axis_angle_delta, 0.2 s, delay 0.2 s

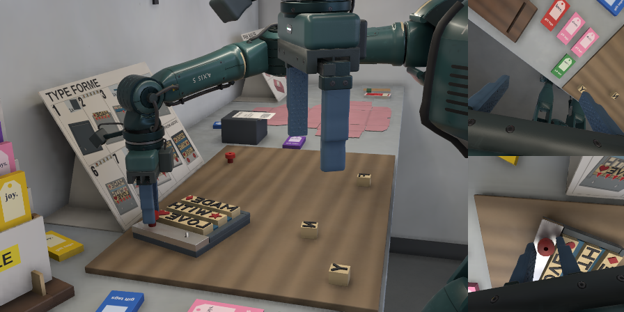R 598 -80 64, 0 0 -100, 3 -100 0, 32. L 353 270 289, 0 0 -100, 18 -98 0, 110. Base. Camera 407 775 430, 5 -95 -30, -100 -4 -3

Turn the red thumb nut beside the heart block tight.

right position: 0.0 0.0 0.0; rotation: 0.01 0.00 1.00 55.5
left position: 0.0 0.0 0.0
base: 0.0 0.0 0.0
